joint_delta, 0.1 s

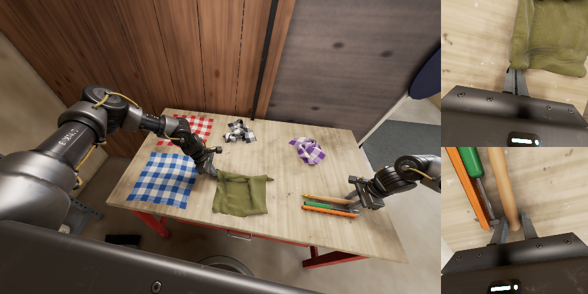R joints 66 54 -96 71 -60 2 16, 498 -481 836, 0 12 -99, 100 1 0, 29. L joints 81 24 -124 86 -29 5 63, 524 117 850, 0 -42 -91, -100 -1 0, 2. Torso joints 847. Base. Camera 125 14 1538, 63 12 -77, 18 -98 0

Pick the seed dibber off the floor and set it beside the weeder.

R501501500502499499501500 L502501501502499500501498 B500500500
